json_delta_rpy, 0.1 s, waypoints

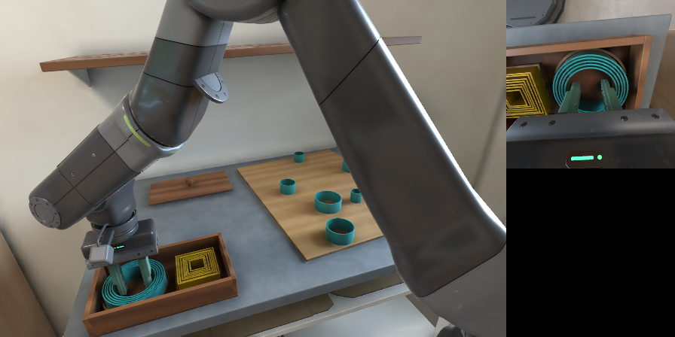R 399 427 28, 0 0 -100, -1 100 0, 33. Base. Camera -43 304 437, 88 -23 -42, -28 -96 -5

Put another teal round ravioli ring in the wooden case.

{"arm": {"position": {"x": 0.0, "y": 0.3, "z": 0.2}, "rotation": {"roll": -0.1, "pitch": 0.3, "yaw": 0.0}, "grip": 0.28}, "base": {"forward": -0.3, "left": -0.1, "turn_left": 0.0}}
